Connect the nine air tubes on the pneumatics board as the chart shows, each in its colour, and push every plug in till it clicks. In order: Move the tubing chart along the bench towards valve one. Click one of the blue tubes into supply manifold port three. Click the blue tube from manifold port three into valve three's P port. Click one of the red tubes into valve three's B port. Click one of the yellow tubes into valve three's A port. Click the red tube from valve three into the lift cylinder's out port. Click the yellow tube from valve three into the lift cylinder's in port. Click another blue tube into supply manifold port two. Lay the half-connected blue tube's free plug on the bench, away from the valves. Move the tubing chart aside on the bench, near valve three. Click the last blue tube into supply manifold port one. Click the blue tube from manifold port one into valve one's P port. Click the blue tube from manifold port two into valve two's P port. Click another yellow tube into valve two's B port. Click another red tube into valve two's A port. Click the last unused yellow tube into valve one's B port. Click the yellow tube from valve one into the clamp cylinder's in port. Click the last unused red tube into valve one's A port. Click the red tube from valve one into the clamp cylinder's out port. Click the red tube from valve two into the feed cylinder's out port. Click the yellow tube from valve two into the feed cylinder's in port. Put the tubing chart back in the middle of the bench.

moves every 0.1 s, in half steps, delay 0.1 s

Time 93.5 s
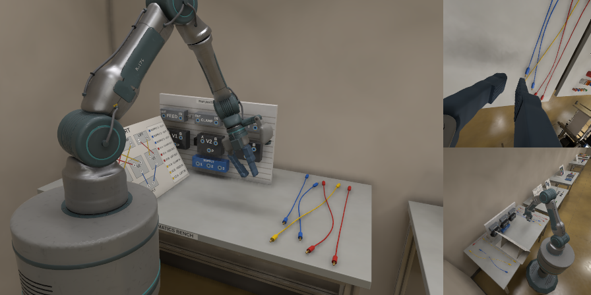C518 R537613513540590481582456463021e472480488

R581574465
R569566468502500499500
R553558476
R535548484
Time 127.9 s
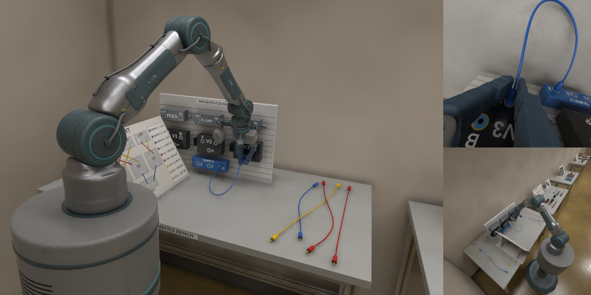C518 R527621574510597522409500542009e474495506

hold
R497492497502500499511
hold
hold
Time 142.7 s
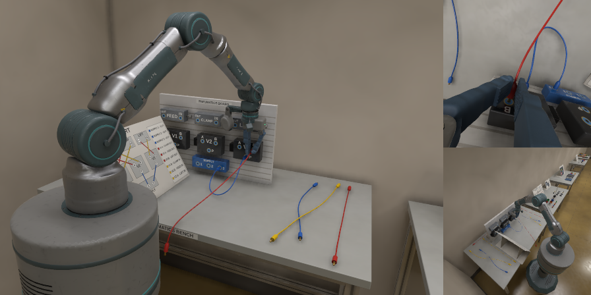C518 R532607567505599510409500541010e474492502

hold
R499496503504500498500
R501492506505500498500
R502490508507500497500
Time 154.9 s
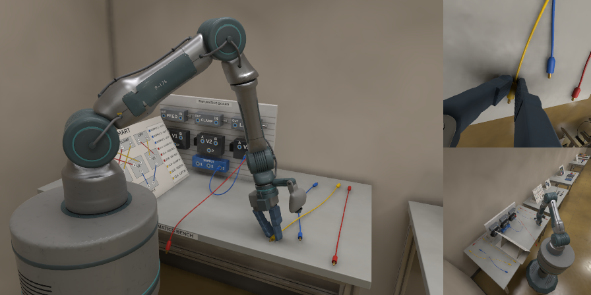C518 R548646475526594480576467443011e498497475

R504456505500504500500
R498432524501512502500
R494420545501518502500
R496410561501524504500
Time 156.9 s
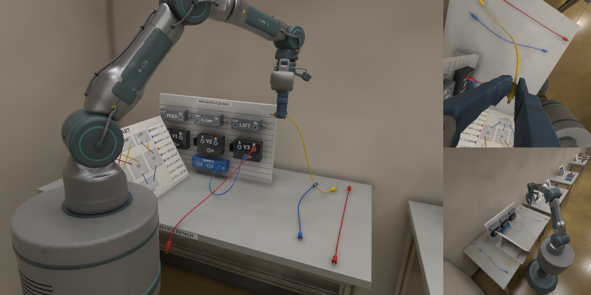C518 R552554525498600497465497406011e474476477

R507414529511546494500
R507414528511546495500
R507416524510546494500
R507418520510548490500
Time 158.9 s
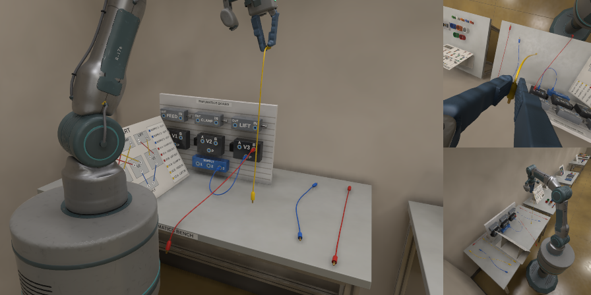C518 R532510524526596493412527540011e445460466

R441608511507500512500
R449608518508498512500
R454610525509498511500
R460610533509500511500
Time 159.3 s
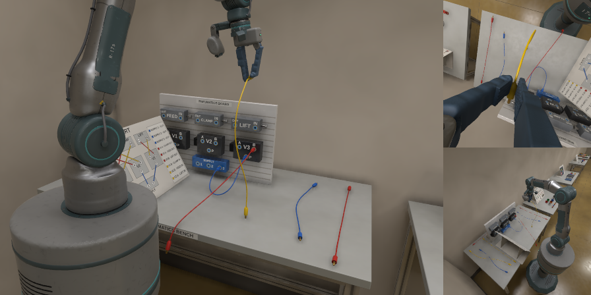C518 R521535528518598499410517541011e441459464

R467610539509500509500
R474610545509500509500
R477608547509500509500
R482608552508498507500
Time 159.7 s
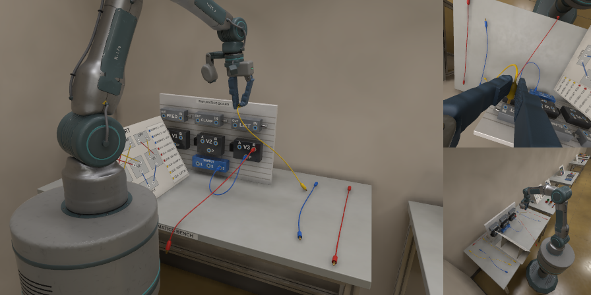C518 R515560538510599504409508542011e447462472

R488606556507498506500
R492604561507500506500
R496602565506500504500
R499600566506500504500
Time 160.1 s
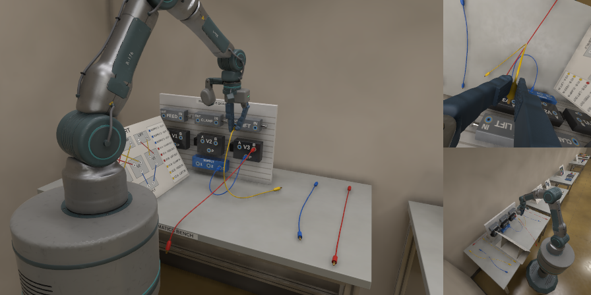C518 R513584551506600507409502541011e456470485

R502596567
R504584562503500501500
R504570556
R507550548
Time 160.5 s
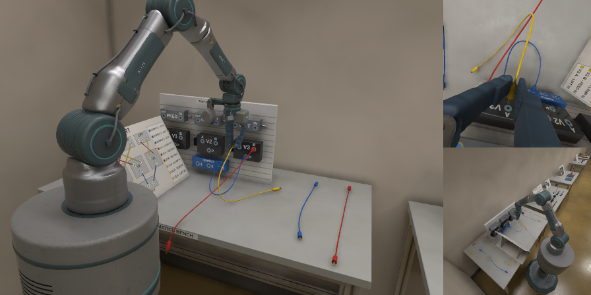C518 R514603565504600508409500542011e464483499

R510530537
R508512518
R503502505
hold
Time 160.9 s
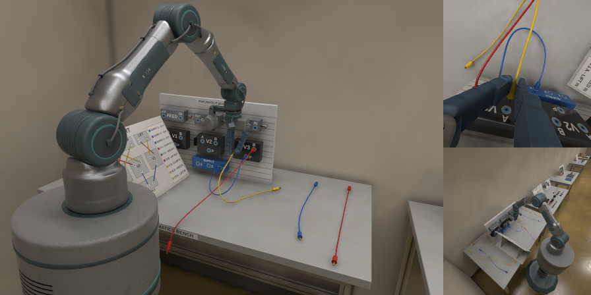C518 R516608570504600509409500542011e466487503

R497496499
hold
hold
hold
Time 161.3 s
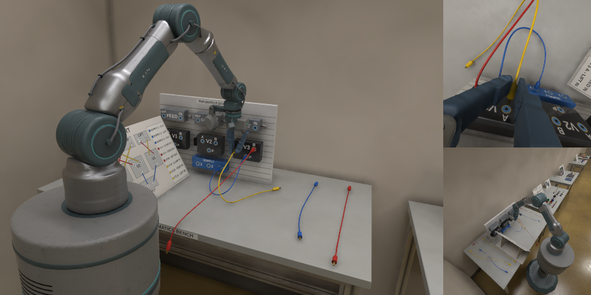C518 R516608570504599509409500541011e466487503

hold
R503498507502500499500
R507500515504498498500
R505500515
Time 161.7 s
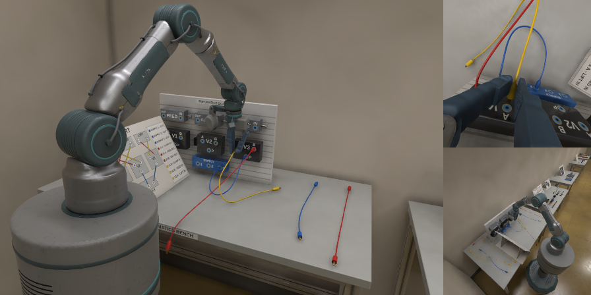C518 R517608572505599510409500541011e467488504

R503498512502500499500
R501496508
R502496505
R502496505
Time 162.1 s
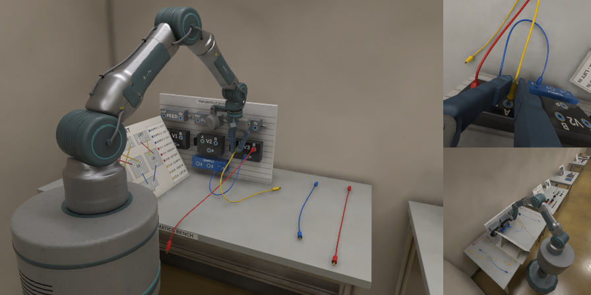C518 R518608574505599511409500541011e467489505

R502498504
hold
hold
R500494504504500498500
R501492508507500497500
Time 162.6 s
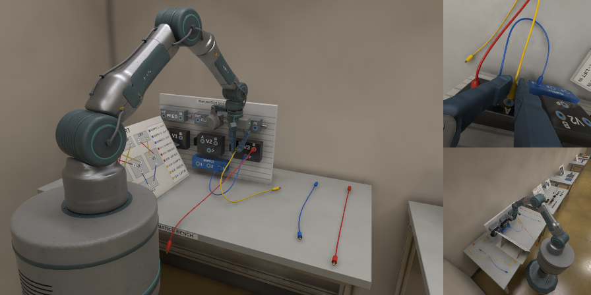C518 R518608574505599511409500541011e467490505

R504490509509500496500
R504488509509500496500
R504488509
R503492507505500496500
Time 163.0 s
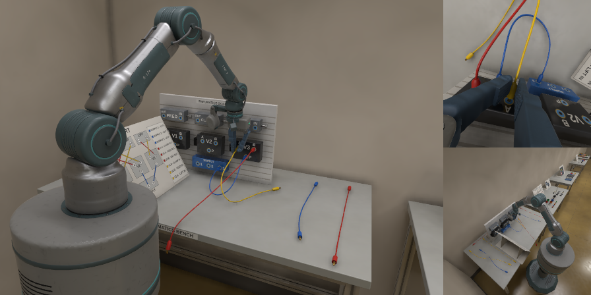C518 R518607575506599516409499541011e467489504

R502494505
R502494505504500498500
hold
hold
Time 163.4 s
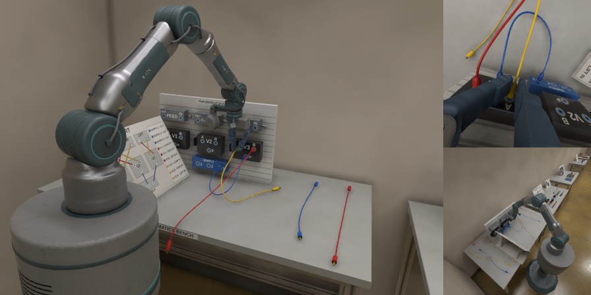C518 R518607576507598517409500541011e467488504

R497498499500500500500
hold
hold
hold
R497496499
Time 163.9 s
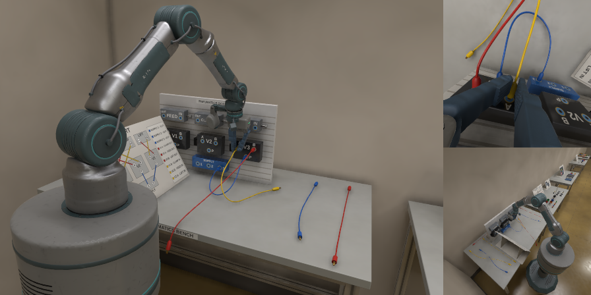C518 R518607576507598516409499541011e467488504

hold
hold
hold
R497496499500500500508
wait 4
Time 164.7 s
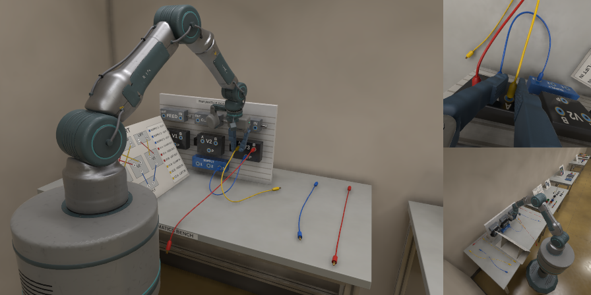C518 R518607576507598516409499541019e467488504

R498504501509500496500
R499514503520500491500
R498516501524500489500
R500512500520500491500
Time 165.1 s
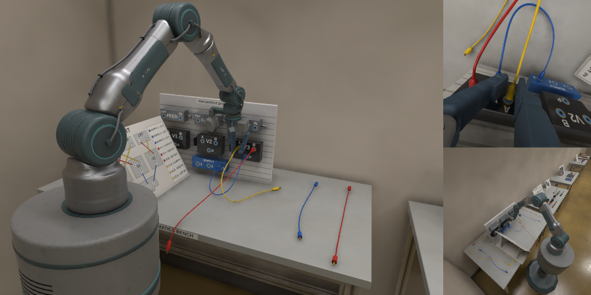C518 R518610576512596527409499541019e466486502

R501508497512500492500
R500504496507500497500
hold
hold
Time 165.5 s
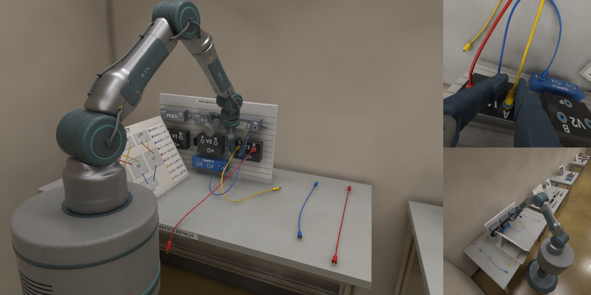C518 R519611576514593533409500541019e466485501

hold
R497496499499500498482
hold
R497498499500500500500
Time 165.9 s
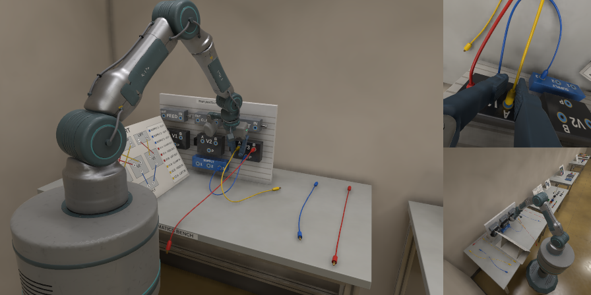C518 R519611576515593533409500541013e466485501

R499498498
R497496499498500501500
R497494499487500506500
R497492499480500509500
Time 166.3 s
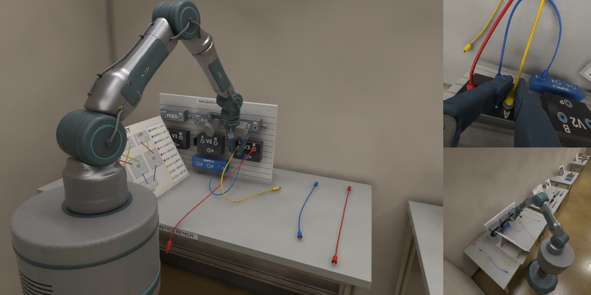C518 R519611576513595529409500541010e466486502

R502494504487500506500
R504496509
R506496513
R506496517
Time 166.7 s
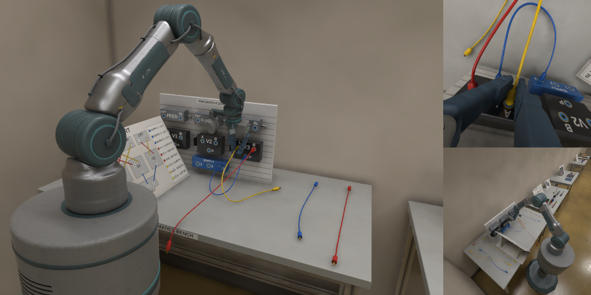C518 R519611576510597523409499541010e467488504

R507496519
R506494517
R505492515
R506492517
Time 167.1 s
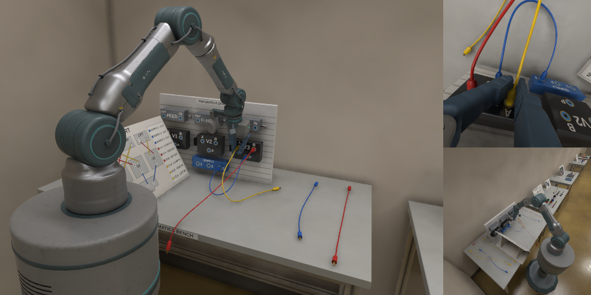C518 R519611577510597523409499542010e467489504

R508492516501498497500
R507492515
R504490509
R500490504
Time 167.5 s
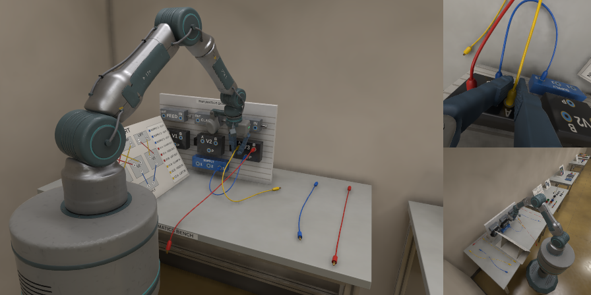C518 R519611577510597522409500541009e468490505

hold
hold
R498490501
R497490499
hold
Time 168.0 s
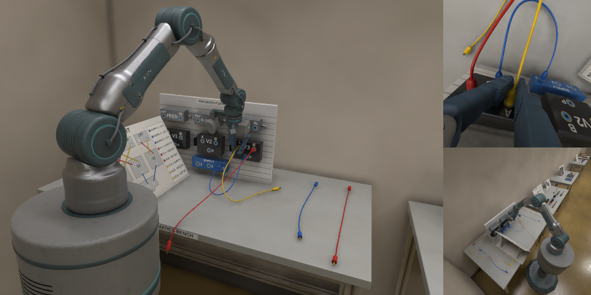C518 R519611577510597523409500541009e467489504

R497490497502500499511
hold
hold
hold
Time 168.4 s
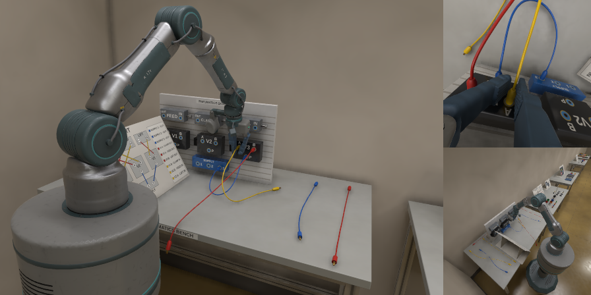C518 R519610578510597523409500541020e467488504

R499496498
R495476494
R489452485500498500500
R479438472499490503500
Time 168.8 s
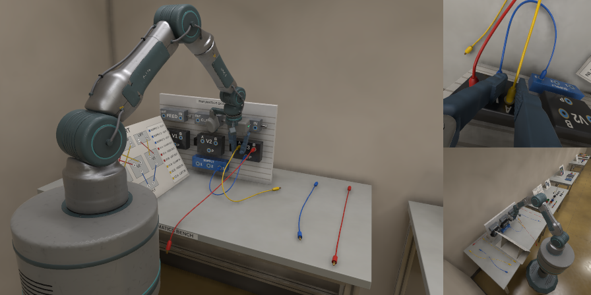C518 R519608577510597523409500541020e466487503

R468438462497480508500
R453456455494466511500
R439478446493456515500
R434496444491452517500
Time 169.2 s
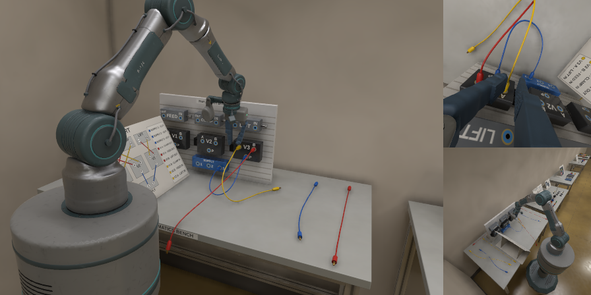C518 R511596568500598522403495523020e461477494

R435504444489450517500
R435514443488450514500
R435518444486450514500
R435524446485450513500
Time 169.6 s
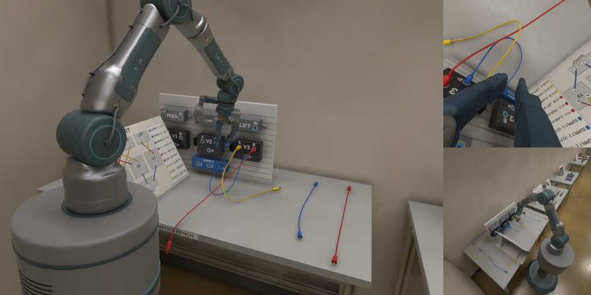C518 R497598556483598511402485487020e460476492

R438530446484448512500
R440536445485450511500
R445540446484452509500
R451544453486458507500
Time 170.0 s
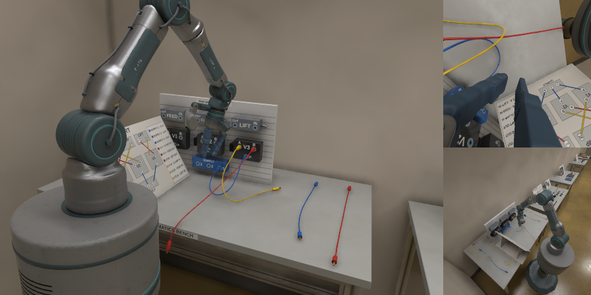C518 R485604546475597495413475457020e459477495

R461548463488466505500
R472546473492480502500
R484538485496492502500
R491520492
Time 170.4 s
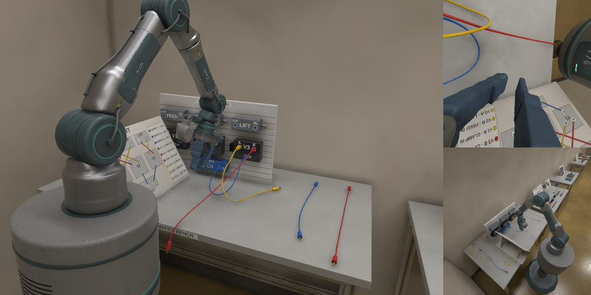C518 R477616538475595479428468439020e459482502

R495506496500500500500
hold
R498496499
hold
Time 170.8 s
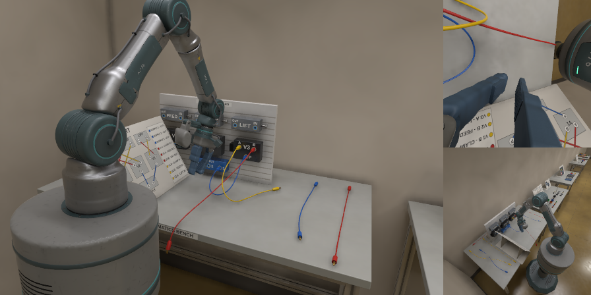C518 R476618537475594479428467439020e460482502

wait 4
R500498497
hold
hold
hold
R500478500501502498500
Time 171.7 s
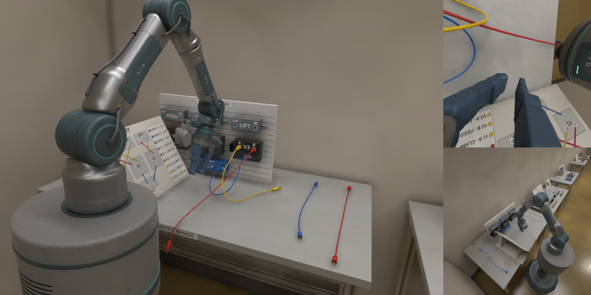C518 R476618537475594479428467439020e460482502

R501454498501506498503
R505436497503516497500
R511430499505528494507
R518426499506536492500
